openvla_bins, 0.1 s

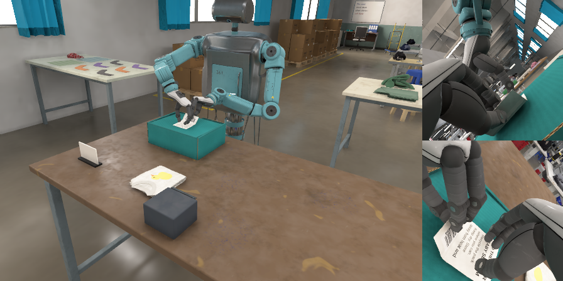R -129 -93 1315, -6 93 37, 83 26 -50, 27, tips 15 26 124, 21 68 125, 4 68 126. L -96 -118 1362, -41 86 -30, 40 47 78, 0, tips 16 -36 124, 21 -49 125, 4 -47 125. Base. Camera 1395, 3 -91 -42

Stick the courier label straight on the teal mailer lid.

128 130 129 128 128 128 72 128 128 128 128 128 128 128 128 128 128 128 128 128 128 128 0 128 128 128 128 128 128 128 128 128 128 128 128
